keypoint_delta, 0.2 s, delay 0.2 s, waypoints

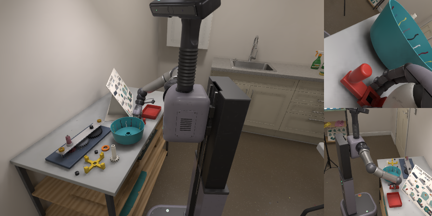R -141 669 1041, 1 100 1, -35 2 -94, 24, tips 12 21 104, 20 57 106, 5 58 105, -9 36 47. Base. Camera 688, 2 47 88, 100 -3 0

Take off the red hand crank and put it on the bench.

R500506499504499509498500494t500495500i500505500m500505500r500500501 B500500501
